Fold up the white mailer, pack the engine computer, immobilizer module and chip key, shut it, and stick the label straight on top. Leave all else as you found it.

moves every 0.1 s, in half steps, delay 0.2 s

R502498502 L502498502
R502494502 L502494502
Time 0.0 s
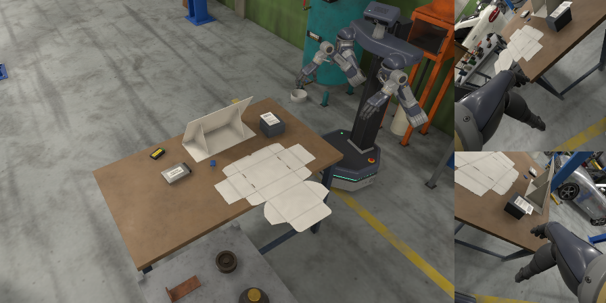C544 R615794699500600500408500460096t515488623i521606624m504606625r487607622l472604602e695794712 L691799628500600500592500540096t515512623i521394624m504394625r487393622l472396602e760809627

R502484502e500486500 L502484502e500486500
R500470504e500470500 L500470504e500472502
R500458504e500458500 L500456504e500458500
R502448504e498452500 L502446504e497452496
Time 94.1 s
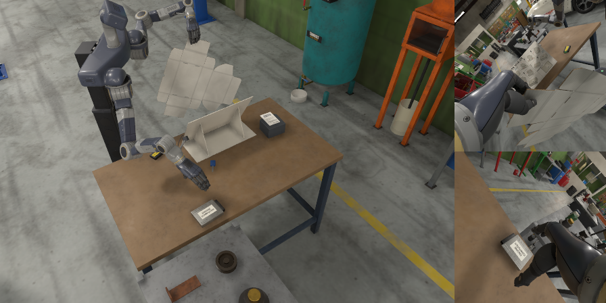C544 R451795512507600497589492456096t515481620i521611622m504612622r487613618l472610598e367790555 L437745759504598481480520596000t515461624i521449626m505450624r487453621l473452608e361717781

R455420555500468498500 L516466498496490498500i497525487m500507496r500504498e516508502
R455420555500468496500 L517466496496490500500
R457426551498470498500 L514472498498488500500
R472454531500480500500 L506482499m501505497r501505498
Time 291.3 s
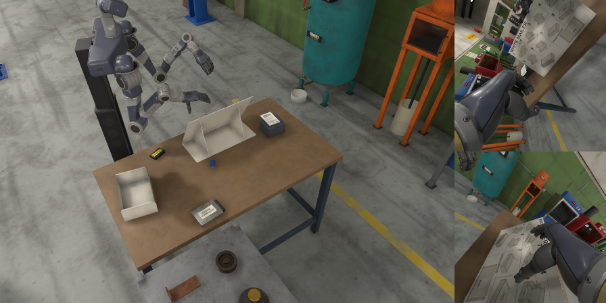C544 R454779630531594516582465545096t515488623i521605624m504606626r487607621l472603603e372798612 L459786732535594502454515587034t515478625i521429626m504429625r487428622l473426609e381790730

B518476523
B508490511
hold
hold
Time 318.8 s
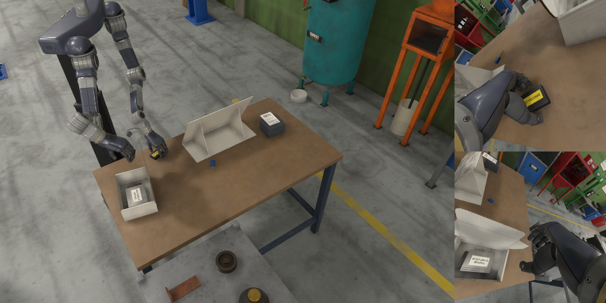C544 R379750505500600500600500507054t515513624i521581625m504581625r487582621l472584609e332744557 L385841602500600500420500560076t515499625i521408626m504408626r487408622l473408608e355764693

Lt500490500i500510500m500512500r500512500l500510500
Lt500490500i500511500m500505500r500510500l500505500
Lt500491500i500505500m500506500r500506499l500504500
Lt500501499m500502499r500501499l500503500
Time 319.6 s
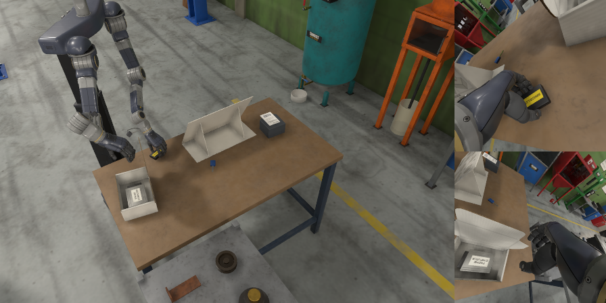C544 R379750505500600500600500507054t515513624i521581625m504581625r487582621l472584609e332744557 L385841602500600500420500560046t516486624i521425625m504425625r487425621l473427609e355764693

Lt501468492i500518497m500511498l499503500
hold
Li500518496l500502500
hold
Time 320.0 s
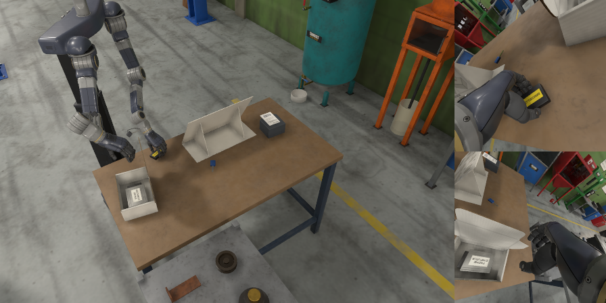C544 R379750505500600500600500507054t515513624i521581625m504581625r487582621l472584609e332744557 L385841602500600500420500560044t516484624i521425626m504425625r488426621l472429609e355764693

hold
hold
hold
L498498504
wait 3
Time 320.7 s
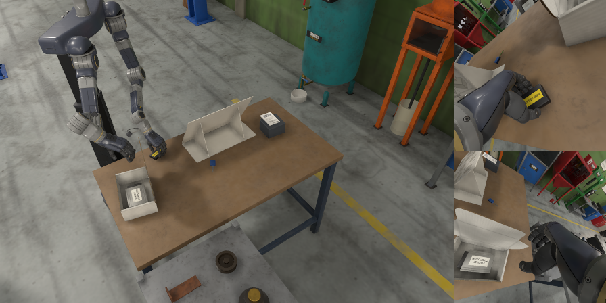C544 R379750505500600500600500507054t515513624i521581625m504581625r487582621l472584609e332744557 L385841603500600500420500560044t516485624i521426626m504426626r488426621l473430609e354764693

L500492502t500467491r500503500
L500482502
L498468502
L496452503
L490430517500502500500
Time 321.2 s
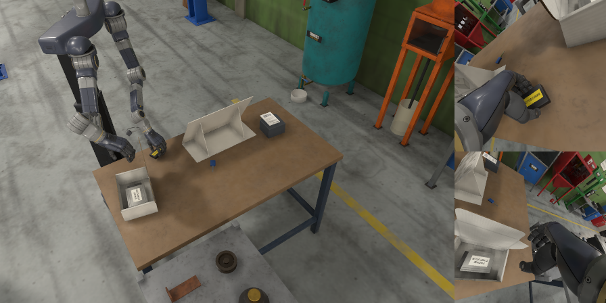C544 R379750505500600500600500507054t515513624i521581625m504581625r487582621l472584609e332744557 L385838603500600500420500560044t516485624i521426626m504426626r487425622l473430609e354765695

L488414535500504500500t500469492r500504499
L499418556500506500500
L519434573500508500500
L536452583502508500500t500470493i499516497m501510497
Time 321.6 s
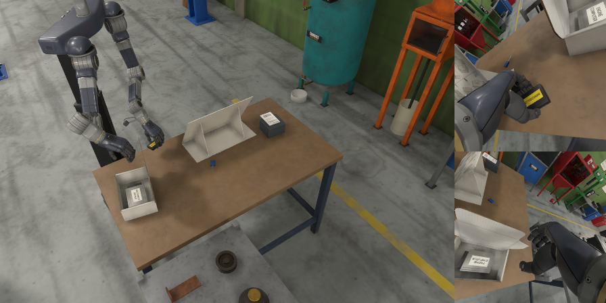C544 R379750505500600500600500507054t515513624i521581625m504581625r487582621l472584609e332744557 L384821609500600499422501562044t515485624i521426626m504426626r487425622l473430609e350768705

L546464588502506500500
L550472589500506500500
L552474589500506500500
L552474589500506500500t500471493
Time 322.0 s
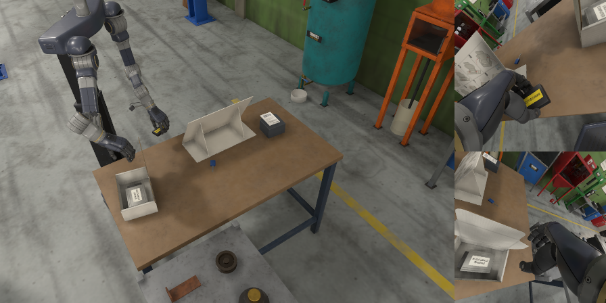C544 R379750505500600500600500507054t515513624i521581625m504581625r487582621l472584609e332744557 L393813628500600500425500566044t515485624i521425626m504425626r487425622l473430609e341770717

L552474589502508500500t500472493i500515496
L552474589502508498500
L552474587500506498500
L552474587500506500500t500469492i500516496
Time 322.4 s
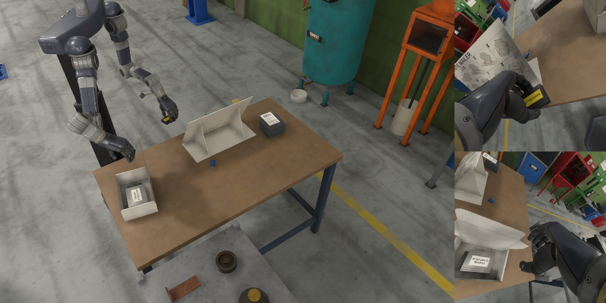C544 R379750505500600500600500507054t515513624i521581625m504581625r487582621l472584609e332744556 L405807647500600500429500570044t515485624i521426625m504426626r487426622l473430609e334771720

L548476582500506500500t500468492
L530484552t501467492
L508494519
hold
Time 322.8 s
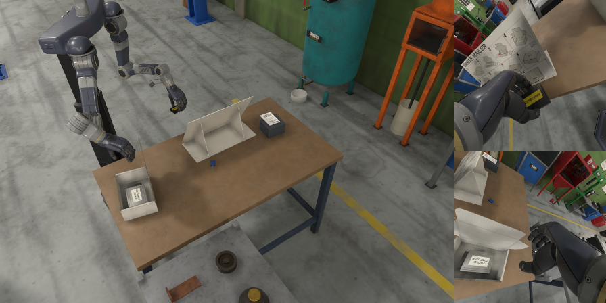C544 R379750505500600500600500507054t515513624i521581625m504581625r487582621l472584609e332744556 L415803662500600499431501572044t515485624i522426625m504426626r487425622l473430609e333771719

hold
L498498500
hold
B503500505
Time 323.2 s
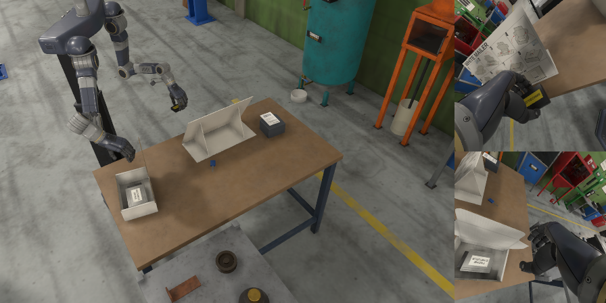C544 R379750505500600500600500507054t515513624i521581625m504581625r487582621l472584609e332744556 L415803662500600500431500572044t515485624i522426625m505426626r487425622l473430609e333771719

B512500518
B525500536
B535500550
B540500557
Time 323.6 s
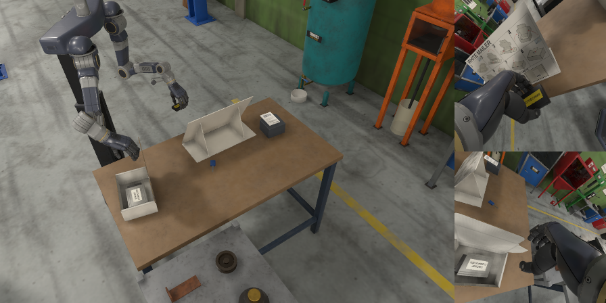C544 R391750508501600500599499512054t515512624i521581625m504581625r487582621l472584609e343744557 L419802667501600500427501569044t515485624i522426625m505426626r487425622l473430609e336771720

B539500555
B532500546
B520501529
B507501511
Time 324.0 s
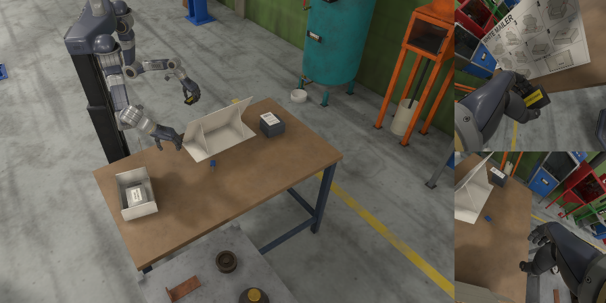C544 R436751522499600500596501528054t515512624i521581625m504581625r487582621l472584609e377744563 L437804684499600500417500556044t515485624i522426625m505426626r487425622l473430609e343771722

hold
hold
hold
hold
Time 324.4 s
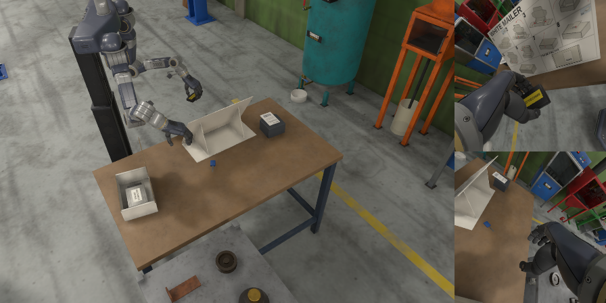C544 R436750524501600500595500530054t515512624i521581625m504581625r487582621l472584609e380744564 L435802686501600500416501554044t515485624i522426625m505426626r487425622l473430609e343771723

hold
hold
hold
hold
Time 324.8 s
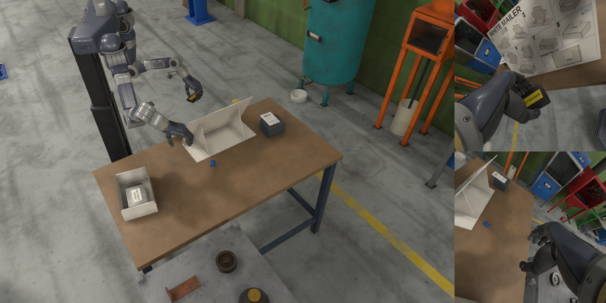C544 R439751525500600500595500530054t515512624i521581625m504581625r487582621l472584609e380744564 L437803686500600500416500554044t515485624i522426625m505426626r487425622l473430609e344771722

hold
R534522504502500500500
R573544509504502500500 L502500502
R587554513504502502500
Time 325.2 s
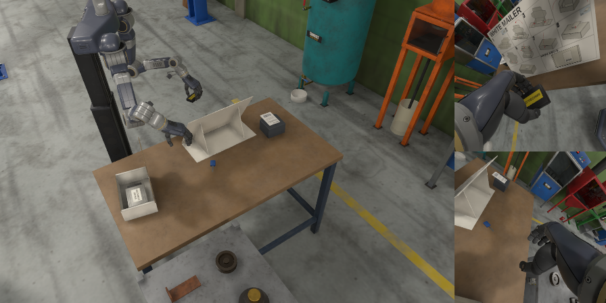C544 R440752525500600501596500530054t515512624i521581625m504581625r487582621l472584609e381744564 L436803686500600500416500554044t515485624i522426625m505426626r487425622l473430609e344771722

R583552510504502500500 Lt502467491i499517496m500511496
R577552509504502500500
R575552513502504500500
R570560519502504498500
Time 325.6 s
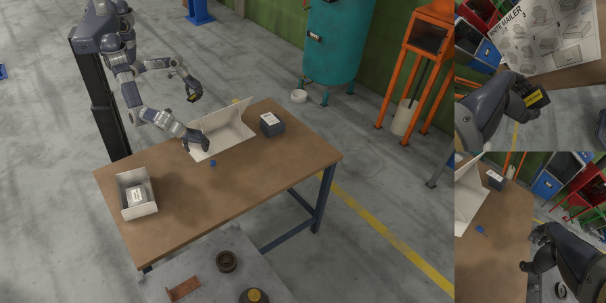C544 R459764527498600505596501528054t515512624i521581625m504581625r487582621l472584609e389742566 L437803686500600500416500554044t515485624i521426625m504426625r487426622l473430609e344771722

R561570526504504498500
R544576534
R529580542502502500500
R512582548504502500500
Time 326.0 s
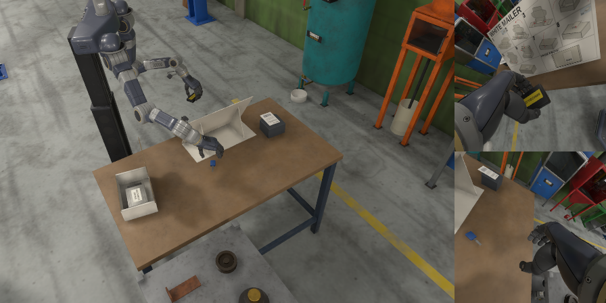C544 R472779531498600508596500526054t515512624i521581625m504581625r487582621l472584609e395742570 L437803686500600500416500554044t515485624i521426625m504426625r487426622l473430609e344771722

R498580552504502500500
R485578557504504498500
R477576560504504498500
R472572561504502500500
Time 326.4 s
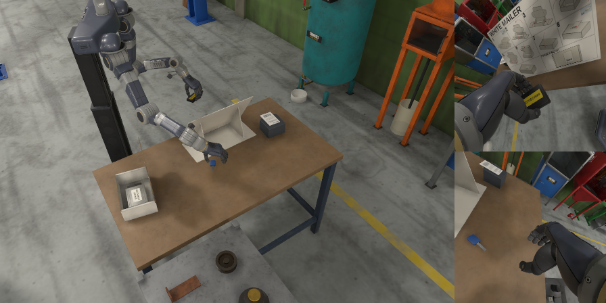C544 R473798542497599511597500524054t515512624i521581625m504581625r487582621l472584609e392750578 L437803686500600500416500554044t515485624i521426625m504426625r487426622l473430609e344771722

R468570561504502500500
R464570560504502500500
R467564556504502500500
R480538536
